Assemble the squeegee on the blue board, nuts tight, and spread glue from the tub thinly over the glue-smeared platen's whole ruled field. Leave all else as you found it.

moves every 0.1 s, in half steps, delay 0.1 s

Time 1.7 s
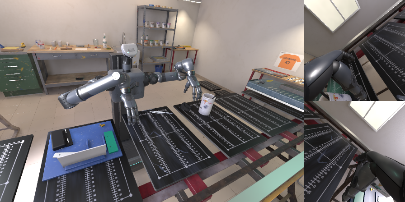C530 R486624420500600500545500411096t517487622i529606624m506607625r482607621e393610430 L582609473500600499455501589096t517513622i529394623m506393625r482393621e583609572

hold
R500498500 L500496500
R500490500e500490500 L500490500e500490500
R500480500e500480500 L500480500e500480500
R500470500e500470500 L500470500e500470500
R498462502e500464500 L498462500e500464500
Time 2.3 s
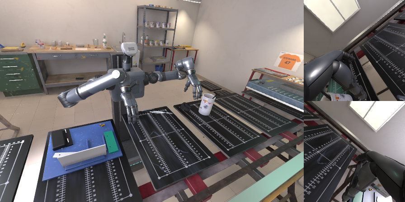C530 R486620420500600500545500411096t517487622i529606624m506607625r482607621e393606430 L583604473500600499455501589096t517513622i529394623m506393625r482393621e583605572

R498454502e502460500 L498454500e500458500
R500456500e502460500 L500456500e500458500
R500460500e500462500 L500460500e500462500
R500466500e500466500 L500466500e500466500
R500468498e500468500 L500468500e500468500
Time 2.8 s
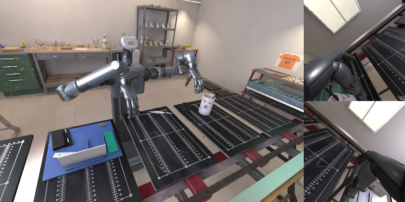C530 R486609420500600500545500411096t517487622i529606624m506607625r482607621e393596430 L582593473500600499455501589096t517513622i529394623m506393625r482393621e583594572

R500468498e500468500 L500468500e500468500
R500470500e500468500 L500470500e500470500
R500470500e500470500 L500472500e500472502
R500468500e500468500 L500468500e500468500
R500466502e500466500 L500464500e500466500
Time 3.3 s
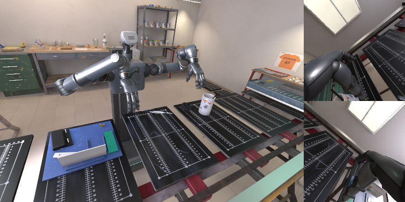C530 R486600420500600500545500411096t517487622i529606624m506607625r482607621e393587430 L582584473500600499455501589096t517513622i529394623m506393625r482393621e583585572

R498468502e500468500 L500466502e500468500
R498466500e500466500 L500466502e500466500
R500464500e500462500 L500464500e500464500
R500464500e500464500 L498464500e500464500
R500464500e500466500 L500464500e500464500
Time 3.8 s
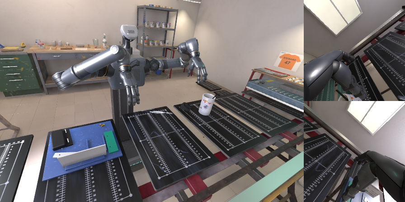C530 R486590420500600500545500411096t517487622i529606624m506607625r482607621e393577430 L582575473500600499455501589096t517513622i529394623m506393625r482393621e583575572

R500464500e500464500 L500464500e500464500
R500464500e500464500 L500464500e500464500
R500466500e500464500 L500466500e500466500
R500466500e500466500 L500466500e500466500
R500466500e500468500 L500468500e500468500
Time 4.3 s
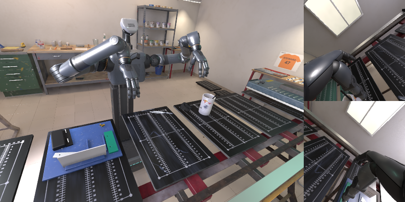C530 R486581420500600500545500411096t517487622i529606624m506607625r482607621e393567430 L582565473500600499455501589096t517513622i529394623m506393625r482393621e583565572

R500468500e500468500 L500468500e500468500
R500468500e500468500 L500468500e500468500
R500468500e500468500 L498466500e500466502
R500460500e500462500 L498460500e500460502
R498458500e498456500 L500458500e500460500
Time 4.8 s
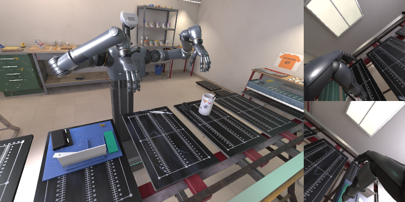C530 R486571420500600500545500411096t517487622i529606624m506607625r482607621e393558430 L582555473500600499455501589096t517513622i529394623m506393625r482393621e583556572

R498464500e498462500 L500464500e500466500
R500474500e498470500 L500472500e500472500
R500482500e498476500 L500482500e500480502
R500492500
hold
